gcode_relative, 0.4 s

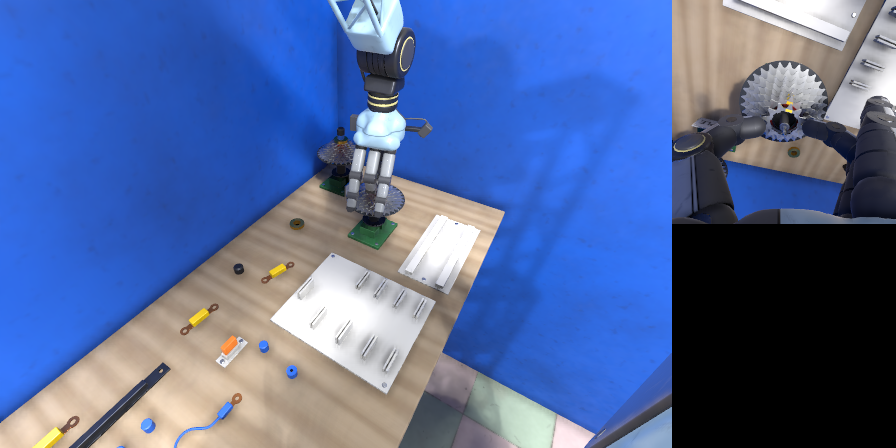R 696 -138 151, -1 0 -100, -63 77 1, 43, tips 0 -34 158, 30 107 171, 0 32 161, -30 104 172. Camera 184 282 597, 64 -39 -66, -53 -85 -1

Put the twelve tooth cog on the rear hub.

G91 G1 X-0.6 Y0.4 Z-4.8 A0.0 B0.0 C0.0 S27.9
